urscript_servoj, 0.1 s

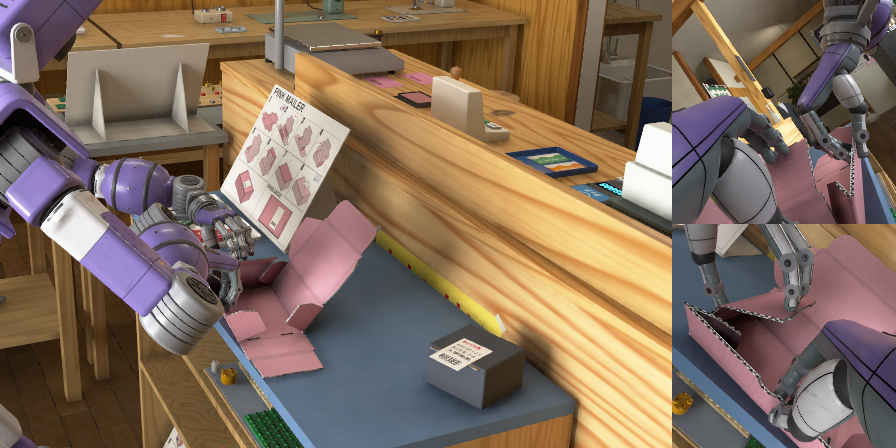R joints 68 39 -80 131 6 -85 74, 410 -43 845, 13 2 -99, 97 19 13, 0, tips 15 38 123, 20 53 124, 4 49 124, -12 46 121. L joints 55 43 -47 90 134 -49 -91, 466 47 879, 10 -69 -71, -9 71 -70, 68, tips 11 -3 124, 21 -86 125, 4 -85 125, -13 -86 121. Torso joints 433. Base. Camera -124 -1613 1670, 41 83 -37, 90 -43 3
servoj([1.1935, 0.6840, -1.3919, 2.2858, 0.1055, -1.4753, 1.2925]) # right
rq_move(255) # right
set_thumb([0.015, 0.038, 0.123]) # right
set_index([0.020, 0.053, 0.124]) # right
set_middle([0.004, 0.049, 0.124]) # right
set_ring([-0.012, 0.046, 0.121]) # right
servoj([0.9585, 0.7541, -0.8224, 1.5662, 2.3447, -0.8604, -1.5935]) # left
rq_move(74) # left
set_thumb([0.011, -0.003, 0.124]) # left
set_index([0.021, -0.086, 0.125]) # left
set_middle([0.004, -0.085, 0.125]) # left
set_ring([-0.013, -0.086, 0.121]) # left
set_torso([0.433])
set_base([0.000, 0.000, 0.0000])

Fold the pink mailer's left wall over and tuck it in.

servoj([1.1944, 0.6808, -1.3911, 2.2730, 0.1182, -1.4620, 1.2897]) # right
set_thumb([0.013, 0.071, 0.106]) # right
set_index([0.019, 0.034, 0.114]) # right
set_middle([0.006, 0.035, 0.114]) # right
set_ring([-0.012, 0.045, 0.121]) # right
servoj([0.9530, 0.7387, -0.8245, 1.5575, 2.3466, -0.8608, -1.6028]) # left
rq_move(114) # left
set_thumb([0.016, -0.010, 0.125]) # left
set_index([0.021, -0.085, 0.125]) # left
set_middle([0.004, -0.084, 0.125]) # left
set_base([0.000, 0.000, -0.0003])
